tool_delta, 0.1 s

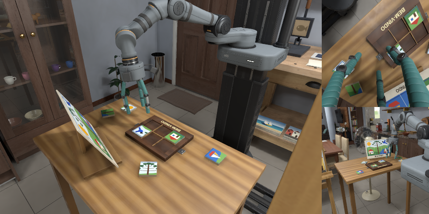R -96 484 783, 14 98 -15, 74 -20 -64, 85. Base. Camera 555, 0 52 85, 100 1 0

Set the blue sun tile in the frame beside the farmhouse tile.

R523465505504502498500 B500500500
